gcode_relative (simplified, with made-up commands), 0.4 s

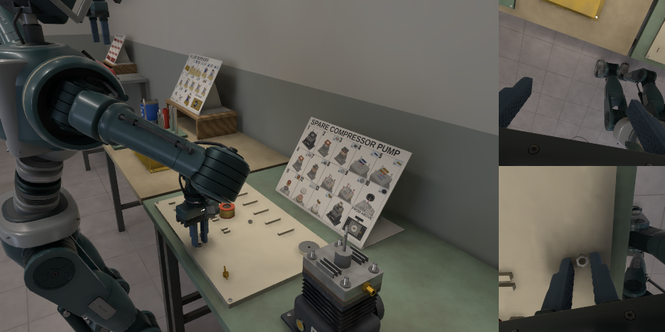R 291 -221 20, -2 -1 -100, -99 -10 2, 20. L 283 396 512, 0 0 -100, 0 -100 0, 110. Base. Camera -95 -960 605, 55 73 -40, 80 -60 0

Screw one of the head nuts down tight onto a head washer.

T1 G91 G1 X-0.2 Y-0.4 Z-6.9
